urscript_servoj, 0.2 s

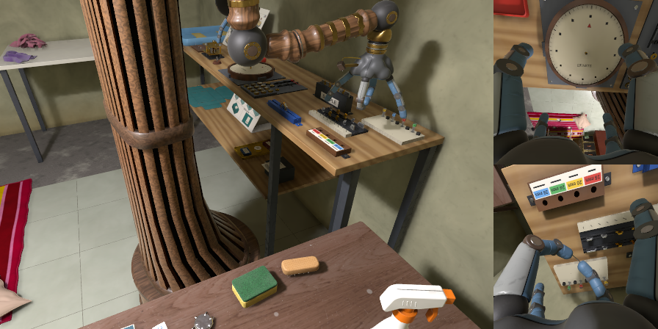R joints 80 -2 -61 105 -2 -105 -42, 504 -373 1017, -1 0 -100, 92 39 -1, 21, tips 0 -21 164, 126 0 171, 0 19 162, -126 0 172. L joints -36 31 85 101 -32 -102 74, 550 461 1071, 0 0 -100, 64 -77 0, 195, tips 0 110 179, 110 0 179, 0 -110 179, -110 0 179. Torso joints 709. Base. Camera -394 -981 1447, 47 69 -55, 82 -57 0
servoj([1.3963, -0.0409, -1.0659, 1.8404, -0.0424, -1.8269, -0.7388]) # right
rq_move(227) # right
set_thumb([0.000, -0.021, 0.164]) # right
set_index([0.126, 0.000, 0.171]) # right
set_middle([0.000, 0.019, 0.162]) # right
set_ring([-0.126, 0.000, 0.172]) # right
servoj([-0.6298, 0.5468, 1.4871, 1.7569, -0.5543, -1.7729, 1.2990]) # left
rq_move(0) # left
set_thumb([0.000, 0.110, 0.179]) # left
set_index([0.110, 0.000, 0.179]) # left
set_middle([0.000, -0.110, 0.179]) # left
set_ring([-0.110, 0.000, 0.179]) # left
set_torso([0.709])
set_base([0.000, 0.000, 0.0000])

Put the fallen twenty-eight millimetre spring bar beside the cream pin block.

servoj([1.3912, 0.0891, -1.1031, 1.7502, 0.0862, -1.7854, -0.7361]) # right
rq_move(247) # right
set_thumb([0.000, -0.019, 0.162]) # right
set_index([0.127, 0.000, 0.172]) # right
set_middle([0.000, 0.015, 0.160]) # right
servoj([-0.6302, 0.5462, 1.4878, 1.7564, -0.5537, -1.7720, 1.2992]) # left
set_base([0.000, 0.000, -0.0002])
